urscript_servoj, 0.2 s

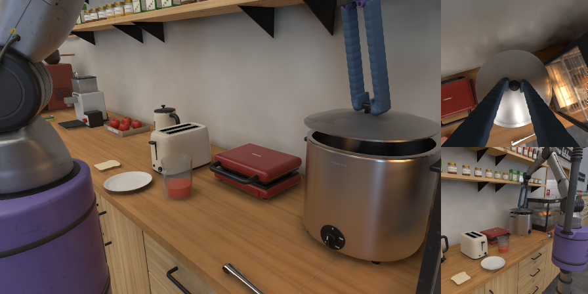R joints 23 31 89 0 45 1, 800 -323 395, 24 -10 -97, -40 -91 0, 42. Torso joints 388. Camera -54 -692 568, 62 72 -32, 75 -66 -4
servoj([0.3953, 0.5406, 1.5559, -0.0070, 0.7835, 0.0247])
rq_move(198)
set_torso([0.388])

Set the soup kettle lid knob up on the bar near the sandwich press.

servoj([0.3592, 0.4667, 1.6669, -0.0409, 0.7497, 0.1351])
rq_move(235)
